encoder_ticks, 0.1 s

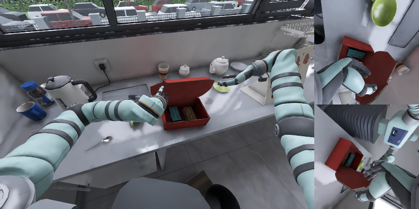R joints 66 38 -1 48 151 -141 -93, 606 -244 1072, 52 67 -53, -82 57 -7, 44, tips 12 11 105, 18 67 106, 3 68 105. L joints 64 35 -55 129 55 -115 -56, 493 35 1065, 99 -10 7, -4 25 97, 28, tips 14 -17 104, 18 -57 105, 4 -58 105. Torso joints 258. Base. Head 8 42. Camera 133 11 1383, 66 10 -75, 14 -99 -2
2797,2486,2040,2592,3771,444,985,44,12,11,105,18,67,106,3,68,105,2775,2451,1418,3521,2676,743,1415,28,14,-17,104,18,-57,105,4,-58,105,258,0,0,2048,2138,2526

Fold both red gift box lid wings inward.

2797,2486,2040,2593,3770,445,986,44,12,11,105,18,67,106,3,68,105,2750,2491,1496,3524,2751,829,1427,31,13,-17,104,18,-62,105,4,-62,105,258,0,0,2048,2136,2526
